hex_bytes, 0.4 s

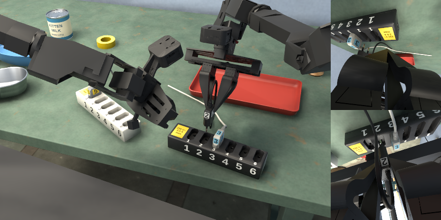R 84 418 535, -26 76 -60, 89 -4 -45, 13. L 7 435 530, 56 75 36, -54 0 84, 0. Camera 1322, -1 62 78, 100 2 0

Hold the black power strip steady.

82B80A86B8087F0825F4B8177FC8687FD80B808FFF
